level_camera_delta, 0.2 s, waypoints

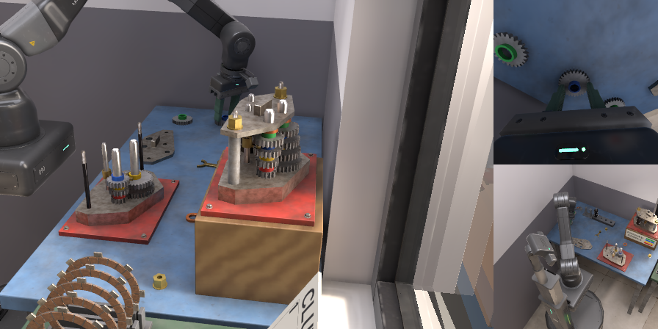R -44 542 1440, -14 98 15, -73 0 -68, 42. Base. Camera 566, 1 44 90, 100 -3 0

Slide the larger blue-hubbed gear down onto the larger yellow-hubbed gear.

R500500501500500500460 B500500500
